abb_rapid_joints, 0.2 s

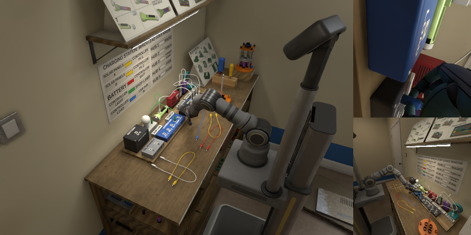R joints -5 60 -33 94 38 -27 -61, 570 -308 54, 3 -85 -53, 100 0 6, 0, tips 12 30 90, 15 47 92, 5 38 52. Torso joints 572. Base. Camera 0 940 1002, 36 -71 -60, -89 -45 0
MoveAbsJ [-4.5,60.2,-32.5,93.5,37.9,-27.1,-60.6], vmax, fine, tool0;
g_MoveTo 0.4;
Set_thumb [12.3,29.6,90.1];
Set_index [15.4,46.9,92.4];
Set_middle [5.1,38.2,52.5];
Set_torso [572.0];
Set_base [0.0,0.0,0.0];

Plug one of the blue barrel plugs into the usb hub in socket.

MoveAbsJ [-4.8,59.9,-32.9,93.8,38.0,-26.5,-61.0], vmax, fine, tool0;
g_MoveTo 0.0;
Set_thumb [18.2,52.6,74.3];
Set_index [20.7,24.4,74.1];
Set_middle [5.1,38.2,52.6];
